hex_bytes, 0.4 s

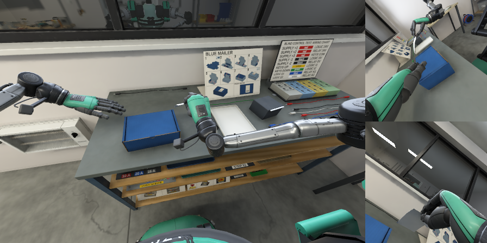R 23 305 402, -24 51 83, -14 -86 49, 0, tips 15 41 124, 21 51 125, 4 52 125, -12 46 121, -28 49 110. L -346 380 367, 12 99 3, -96 13 -25, 30, tips 56 -104 75, 27 -143 97, 4 -154 102, -18 -145 98, -40 -123 85. Base. Head -12 41. Camera 496, 1 72 70, 100 -2 0

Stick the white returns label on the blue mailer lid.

C9E84C8A58037C5817FFF800800800800800800800800800800800800800800800800800800800800800B15800800800800800800800800800800800800800800800800800800800800
